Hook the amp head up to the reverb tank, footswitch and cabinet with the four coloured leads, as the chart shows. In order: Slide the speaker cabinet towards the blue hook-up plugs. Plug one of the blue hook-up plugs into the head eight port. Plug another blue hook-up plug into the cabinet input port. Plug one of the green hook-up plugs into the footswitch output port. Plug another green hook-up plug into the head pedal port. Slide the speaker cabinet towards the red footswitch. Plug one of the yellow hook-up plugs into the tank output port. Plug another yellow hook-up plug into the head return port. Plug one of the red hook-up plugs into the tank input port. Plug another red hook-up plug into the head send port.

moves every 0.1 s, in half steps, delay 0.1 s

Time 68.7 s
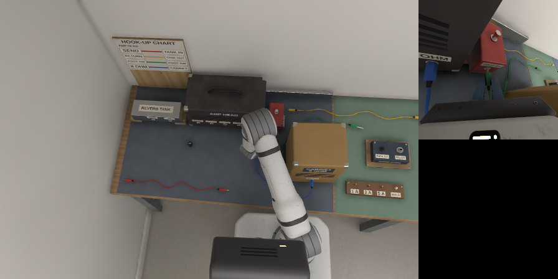C569 R533889396551566555582444492013e509759352

R505502526504498500500
R505502528
R505502524504496498500
R505500524504498498500
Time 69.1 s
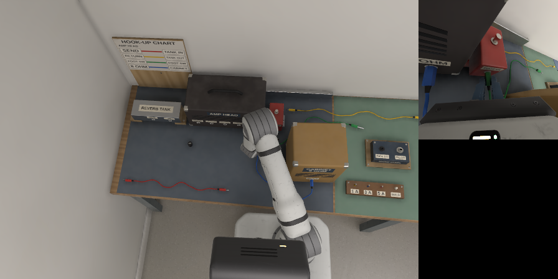C569 R533889398550565556582444492013e510759352

R505500526
R505500530506496500500
R507502536
R507502540508496500500
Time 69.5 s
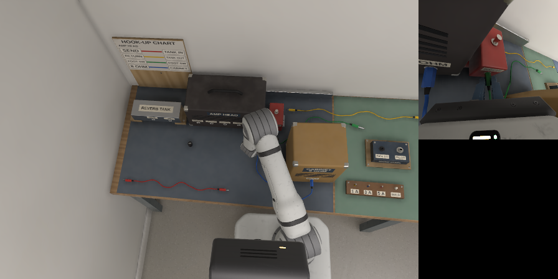C569 R533889399551565556582443492013e510759353

R508502546510496498500
R502502506500500500500
R500502502500500500500
hold
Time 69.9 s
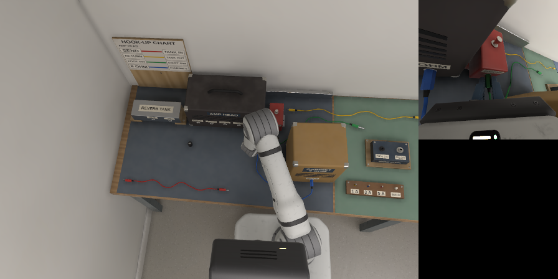C569 R533889400550565556582443492014e510759353

hold
hold
hold
R500500496500500500500
